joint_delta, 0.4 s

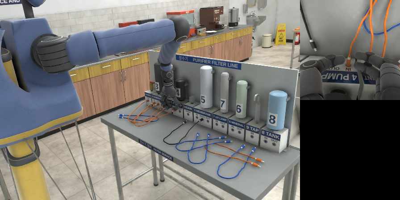R joints 96 15 -125 88 -54 3 67, 828 -21 64, 8 3 -100, -10 99 2, 23, tips 0 -24 159, 15 21 160, -15 21 160. Torso joints 853. Camera -225 -1323 788, 52 77 -36, 81 -59 -8

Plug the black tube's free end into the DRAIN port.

R525570471542509526394499t500501500i500500500m500500500
